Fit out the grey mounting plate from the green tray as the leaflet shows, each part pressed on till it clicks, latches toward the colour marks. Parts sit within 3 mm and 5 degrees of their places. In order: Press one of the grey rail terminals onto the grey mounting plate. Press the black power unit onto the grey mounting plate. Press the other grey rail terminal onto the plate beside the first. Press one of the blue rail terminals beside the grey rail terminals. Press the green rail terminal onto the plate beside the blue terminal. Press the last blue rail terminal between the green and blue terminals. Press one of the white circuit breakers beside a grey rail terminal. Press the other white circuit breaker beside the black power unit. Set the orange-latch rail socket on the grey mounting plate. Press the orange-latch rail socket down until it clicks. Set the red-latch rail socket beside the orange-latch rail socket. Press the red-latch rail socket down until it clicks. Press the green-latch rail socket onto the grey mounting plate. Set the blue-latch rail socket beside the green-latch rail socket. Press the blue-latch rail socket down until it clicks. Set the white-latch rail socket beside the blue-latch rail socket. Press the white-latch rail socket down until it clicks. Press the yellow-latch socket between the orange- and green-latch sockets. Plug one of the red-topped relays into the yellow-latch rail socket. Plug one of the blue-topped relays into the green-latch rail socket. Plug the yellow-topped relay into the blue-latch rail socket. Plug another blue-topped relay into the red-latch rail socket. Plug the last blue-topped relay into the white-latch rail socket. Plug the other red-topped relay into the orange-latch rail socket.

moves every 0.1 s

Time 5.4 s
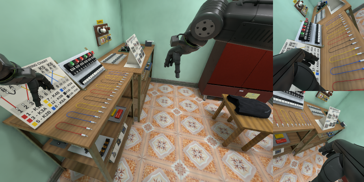C536 R539546348500600500481500598081t513490603i518589604m503590605r489590602l476588586e605513280 L418561325500600500520500402081t513510603i518411604m503410605r489410602l476412586e382524237 E489537

R500499499 L500499499
R500497499 L500497499
R500492499e499493501 L500492499e500492501
R501484499e500484501 L501484499e500484501
R501475499e500476501 L501475499e500475501
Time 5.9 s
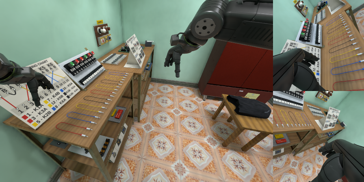C536 R539546348500600500481500598081t513490603i518589604m503590605r489590602l476588586e605513280 L418560325500600500520500402081t513510603i518411604m503410605r489410602l476412586e382523237 E489537

R501468498e499471500 L501468498e501471501
R500467498e498470500 L500466499e501470501
R500467499e498471500 L500467499e501471501
R500471499e499473501 L500471499e500473501
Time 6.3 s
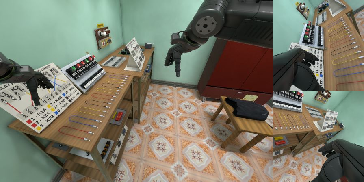C536 R539545348500600500481500598081t513490603i518589604m503590605r489590602l476588586e604512280 L418559325500600500520500402081t513510603i518411604m503410605r489410602l476412586e382523237 E489537

R500472499e499473501 L500473499e500473501
R500472499e499473501 L500472499e500473501
R501473499e499473501 L500473499e500473501
R501473499e500473501 L500473499e500473501
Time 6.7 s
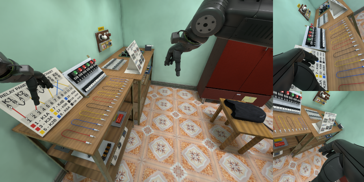C536 R539544348500600500481500598081t513490603i518589604m503590605r489590602l476588586e604512280 L418559325500600500520500402081t513510603i518411604m503410605r489410602l476412586e382523237 E489537

R501472499e500472501 L501472499e500472501
R500473499e500472501 L501473499e500472501
R500478499e500474501 L501478499e500473501
R500486499e500482501 L500486498e500482501
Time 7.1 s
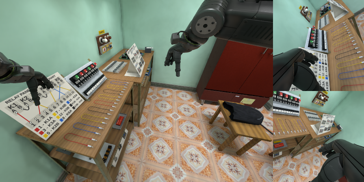C536 R539545348500600500481500598081t513490603i518589604m503590605r489590602l476588586e604513280 L418560325500600500519500402081t513510603i518411604m503410605r489410602l476412586e382523237 E489537

hold
hold
hold
hold
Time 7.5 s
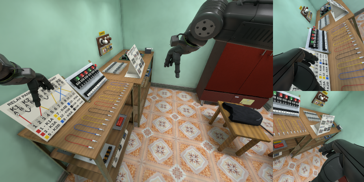C536 R539546348500600500481500598081t513490603i518589604m503590605r489590602l476588586e605513280 L418561325500600500520500402081t513510603i518411604m503410605r489410602l476412586e382524237 E489537

B501499500
B503497500
B506495500
B510492500
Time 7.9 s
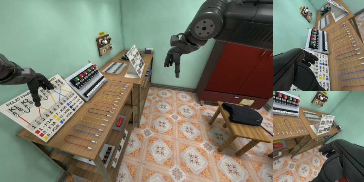C536 R539546348500600500481500598081t513490603i518589604m503590605r489590602l476588586e605513280 L418561325500600500520500402081t513510603i518411604m503410605r489410602l476412586e382524237 E489537

B513490500
B515487500
B518485500
B521483500
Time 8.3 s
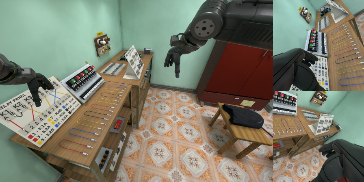C536 R539546348500600500481500598081t513490603i518589604m503590605r489590602l476588586e605513281 L418561325500600500520500402081t513510603i518411604m503410605r489410602l476412586e382524237 E489537

B524481500
B526478500
B529476500
R502500499 L502499500 B532474499
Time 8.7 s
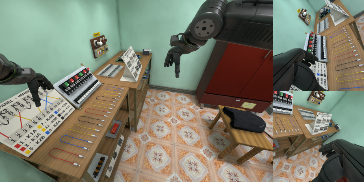C536 R539546348500600500481500598081t513490603i518589604m503590605r489590602l476588586e604513279 L418561325500600500520500402081t513510603i518411604m503410605r489410602l476412586e381524236 E489537

B535471499
R501500499 B537469500
B539468500
B541466500
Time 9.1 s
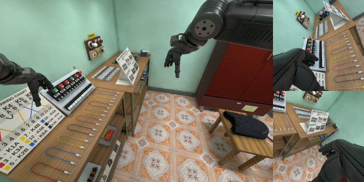C536 R539546348500600500481500598081t513490603i518589604m503590605r489590602l476588586e603513278 L418560325500600500520500402081t513510603i518411604m503410605r489410602l476412586e381524235 E489537

B543464500
B546462500
B548461499
B549459499
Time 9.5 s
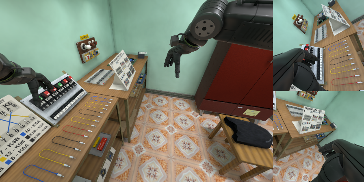C536 R539546348500600500481500598081t513490603i518589604m503590605r489590602l476588586e603513278 L418560325500600500520500402081t513510603i518411604m503410605r489410602l476412586e381524234 E489537

B551458500
B553456500
B555455500
B556454500
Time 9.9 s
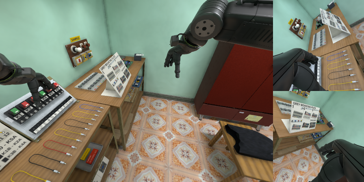C536 R539546348500600500481500598081t513490603i518589604m503590605r489590602l476588586e603513277 L418560325500600500520500402081t513510603i518411604m503410605r489410602l476412586e380524234 E489537

B557453500
B557452499
B558451499
B560451499
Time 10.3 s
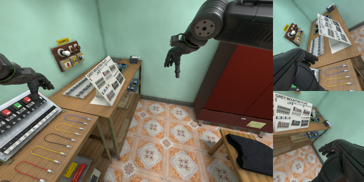C536 R539546348500600500481500598081t513490603i518589604m503590605r489590602l476588586e603513277 L418560325500600500520500402081t513510603i518411604m503410605r489410602l476412586e380524234 E489537

B561450500
B561450500
B561449500
B562449499
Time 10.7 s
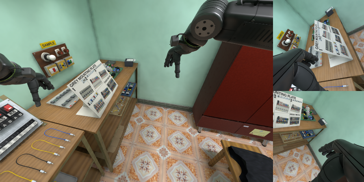C536 R539546348500600500481500598081t513490603i518589604m503590605r489590602l476588586e603513277 L418561325500600500520500402081t513510603i518411604m503410605r489410602l476412586e380523233 E489537

B562449500
B562449500
B561449500
B561449499
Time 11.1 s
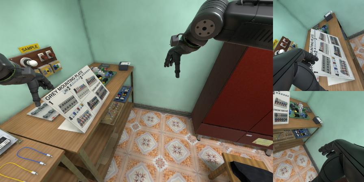C536 R539546348500600500481500598081t513490603i518589604m503590605r489590602l476588586e603513277 L418560325500600500520500402081t513510603i518411604m503410605r489410602l476412586e380523233 E489537

B561450499
B560450500
B559451500
B559452500
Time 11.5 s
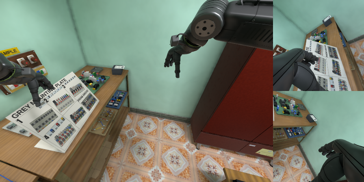C536 R539546348500600500481500598081t513490603i518589604m503590605r489590602l476588586e603513277 L418560325500600500520500402081t513510603i518411604m503410605r489410602l476412586e380524233 E489537

B558453499
B556453499
B555454500
B554456500
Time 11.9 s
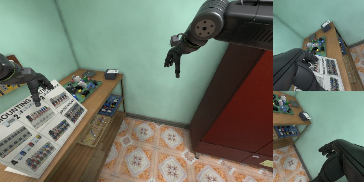C536 R539546348500600500481500598081t513490603i518589604m503590605r489590602l476588586e603513277 L418560325500600500520500402081t513510603i518411604m503410605r489410602l476412586e380524234 E489537

B552457500
B550458499
B549460500
B547462500
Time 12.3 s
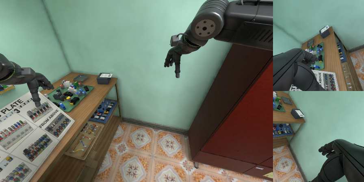C536 R539546348500600500481500598081t513490603i518589604m503590605r489590602l476588586e603513277 L418560325500600500520500402081t513510603i518411604m503410605r489410602l476412586e380524234 E489537

B544463500
B542465499
B540467499
B538469500
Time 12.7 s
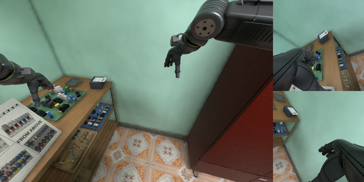C536 R539546348500600500481500598081t513490603i518589604m503590605r489590602l476588586e603513278 L418560324500600500520500402081t513510603i518411604m503410605r489410602l476412586e381524235 E489537

B536470500
B533472500
B531475500
B528477500
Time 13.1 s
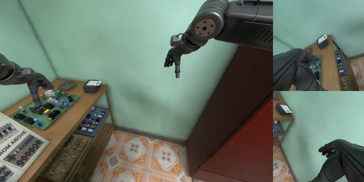C536 R539546348500600500481500598081t513490603i518589604m503590605r489590602l476588586e603513278 L418560324500600500520500402081t513510603i518411604m503410605r489410602l476412586e381524235 E489537

B525479500
B522482500
B520484500
B517486500
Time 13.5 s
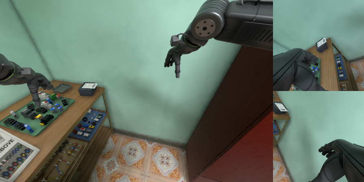C536 R539546348500600500481500598081t513490603i518589604m503590605r489590602l476588586e604513279 L418560324500600500520500402081t513510603i518411604m503410605r489410602l476412586e381524236 E489537

B514488500
B511491500
B508494500
B505496500
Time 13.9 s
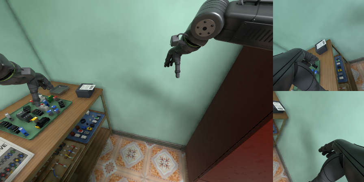C536 R539546348500600500481500598081t513490603i518589604m503590605r489590602l476588586e604513280 L418560324500600500520500402081t513510603i518411604m503410605r489410602l476412586e382523236 E489537

hold
B501499503
B503498509
B506496518
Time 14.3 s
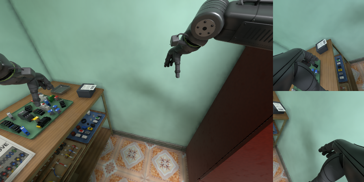C536 R539546348500600500481500598081t513490603i518589604m503590605r489590602l476588586e605513280 L418560325500600500520500402081t513510603i518411604m503410605r489410602l476412586e382524238 E489537

B508494525
B510492532
B513490539
B515489546
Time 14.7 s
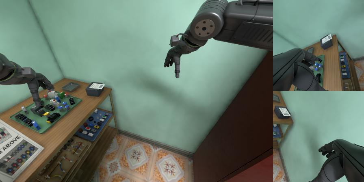C536 R539546348500600500481500598081t513490603i518589604m503590605r489590602l476588586e605513278 L418560325500600500520500402081t513510603i518411604m503410605r489410602l476412586e382524239 E489537

B517487552
B519486558
B522485563
B524484568
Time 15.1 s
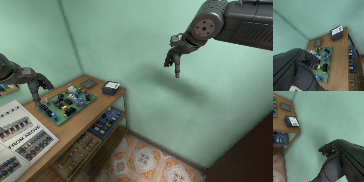C536 R539546348500600500481500598081t513490603i518589604m503590605r489590602l476588586e605513277 L418560325500600500520500402081t513510603i518411604m503410605r489410602l476412586e382524239 E489537

B525483573
B526482577
B527482580
B528481583
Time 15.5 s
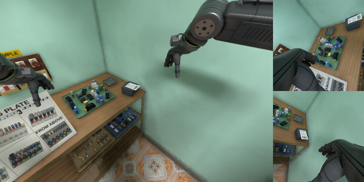C536 R539546348500600500481500598081t513490603i518589604m503590605r489590602l476588586e606513276 L418560325500600500520500402081t513510603i518411604m503410605r489410602l476412586e382524239 E489537

B529481586
B530480587
B530480588
B530480588
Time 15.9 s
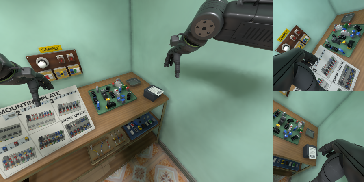C536 R539546348500600500481500598081t513490603i518589604m503590605r489590602l476588586e606513275 L418560325500600500520500402081t513510603i518411604m503410605r489410602l476412586e382524239 E489537

B530480588
B530480587
B529480586
B528481583
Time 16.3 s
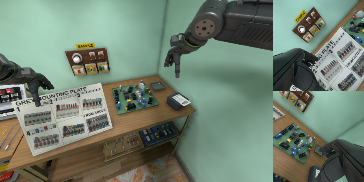C536 R539546348500600500481500598081t513490603i518589604m503590605r489590602l476588586e606513276 L418560325500600500520500402081t513510603i518411604m503410605r489410602l476412586e382524239 E489537

B527482580
B526482576
B524483573
B523484568
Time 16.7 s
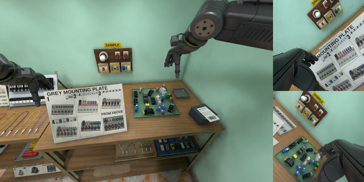C536 R539546348500600500481500598081t513490603i518589604m503590605r489590602l476588586e606513276 L418560325500600500520500402081t513510603i518411604m503410605r489410602l476412586e382524239 E489537

B521485563
B519486558
B517488552
B515489545
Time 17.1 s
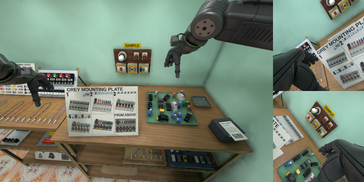C536 R539546348500600500481500598081t513490603i518589604m503590605r489590602l476588586e605513278 L418560325500600500520500402081t513510603i518411604m503410605r489410602l476412586e382524238 E489537

B513491538
B511492532
B508494525
B505496517
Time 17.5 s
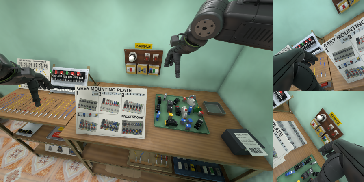C536 R539546348500600500481500598081t513490603i518589604m503590605r489590602l476588586e605513279 L418560324500600500520500402081t513510603i518411604m503410605r489410602l476412586e382524237 E489537

B503498509
hold
hold
hold
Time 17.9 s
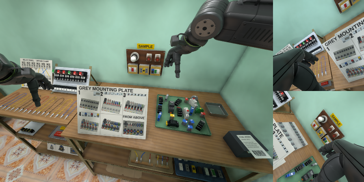C536 R539546348500600500481500598081t513490603i518589604m503590605r489590602l476588586e605513280 L418560325500600500520500402081t513510603i518411604m503410605r489410602l476412586e382524237 E489537

B501500503
B504499514
B508497530
B512496547
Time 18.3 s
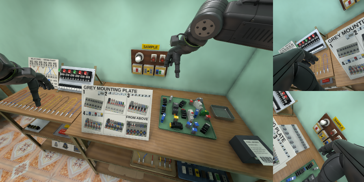C536 R539546348500600500481500598081t513490603i518589604m503590605r489590602l476588586e605513279 L418560325500600500520500402081t513510603i518411604m503410605r489410602l476412586e382524239 E489537

B516495559
B518495568
B519495572
B519495571
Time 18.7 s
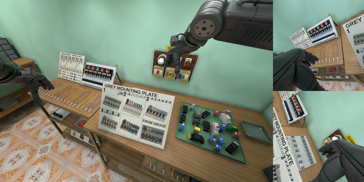C536 R539546348500600500481500598081t513490603i518589604m503590605r489590602l476588586e606513276 L418561325500600500520500402081t513510603i518411604m503410605r489410602l476412586e383523239 E489537

B518495564
B515496554
B511497540
B506498524
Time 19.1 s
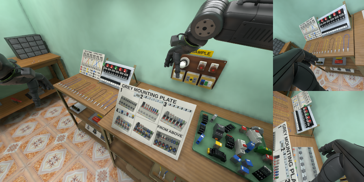C536 R539546348500600500481501598081t513490603i518589604m503590605r489590602l476588586e605513278 L418561324500600500519500402081t513510603i518411604m503410605r489410602l476412586e382524237 E489537

B502499512
B503497514
B506494528
B510492546
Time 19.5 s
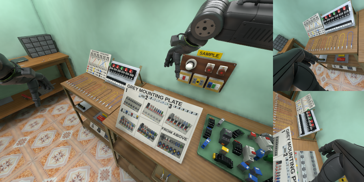C536 R539546348500600500481500598081t513490603i518589604m503590605r489590602l476588586e605513279 L418560325500600500520500402081t513510603i518411604m503410605r489410602l476412586e382524240 E489537

B512490559
B514488567
B515487571
B516488571
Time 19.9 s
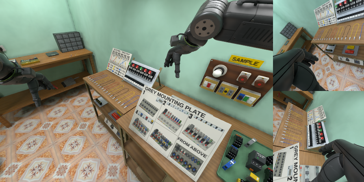C536 R539546348500600500481500598081t513490603i518589604m503590605r489590602l476588586e605513280 L418561325500600500520500402081t513510603i518411604m503410605r489410602l476412586e382523237 E489537

B514489565
B512491555
B509493541
B505495525
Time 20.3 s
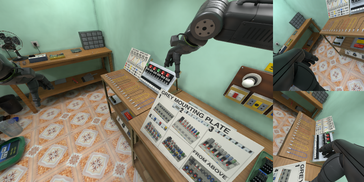C536 R539546348500600500481501598081t513490603i518589604m503590605r489590602l476588586e605513278 L418561324500600500519500402081t513510603i518411604m503410605r489410602l476412586e382524237 E489537

hold
hold
hold
hold
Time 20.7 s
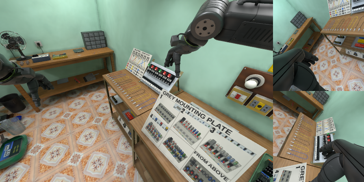C536 R539546348500600500481500598081t513490603i518589604m503590605r489590602l476588586e605513281 L418560325500600500520500402081t513510603i518411604m503410605r489410602l476412586e382524237 E489537

hold
E495500
E477502
E447505
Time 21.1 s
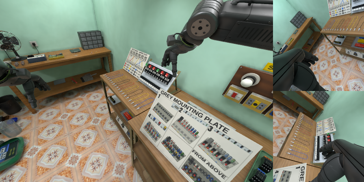C536 R534546349500600500476500597081t513490603i518589604m503590605r489590602l476588586e602513285 L413560321500600500524500403081t513510603i518411604m503410605r489410602l476412586e382523232 E486537

E412509
E382512
E361514
E352514
